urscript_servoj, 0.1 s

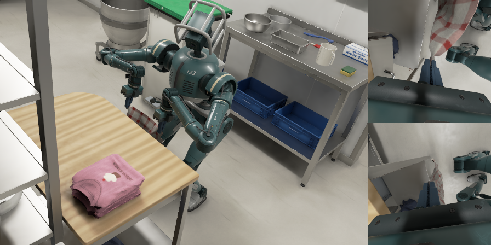R joints 70 50 -73 142 73 -105 -3, 316 -179 751, 18 -8 -98, -98 1 -18, 2. L joints 69 32 -74 136 70 -107 7, 311 88 748, 17 0 -99, -99 0 -17, 3. Torso joints 193. Base. Camera 1383 1145 1892, -62 -53 -58, -71 68 14
servoj([1.2262, 0.8809, -1.2752, 2.4702, 1.2676, -1.8333, -0.0526]) # right
rq_move(250) # right
servoj([1.2004, 0.5551, -1.2906, 2.3681, 1.2278, -1.8729, 0.1245]) # left
rq_move(249) # left
set_torso([0.193])
set_base([0.000, 0.000, 0.0000])

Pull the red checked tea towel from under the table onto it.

servoj([1.2145, 0.8834, -1.2892, 2.4698, 1.2441, -1.8228, -0.0545]) # right
rq_move(255) # right
servoj([1.1915, 0.5583, -1.3059, 2.3669, 1.2077, -1.8630, 0.1220]) # left
rq_move(255) # left
set_torso([0.221])
set_base([0.000, 0.000, -0.0001])
